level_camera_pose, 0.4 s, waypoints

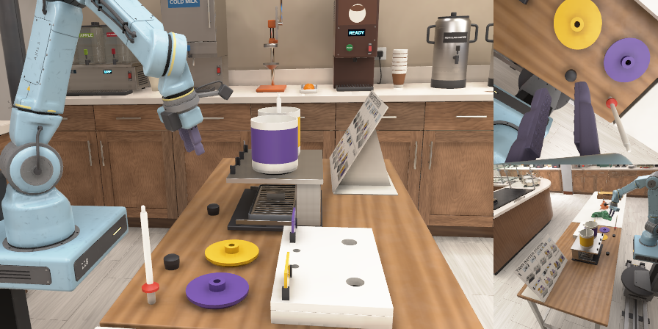R -105 216 928, 24 95 19, 62 0 -79, 26. Base. Camera 477, -1 26 96, 100 3 0
R474554482524595519562500421026 B500500500

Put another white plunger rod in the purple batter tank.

R455562446523597512547500412026
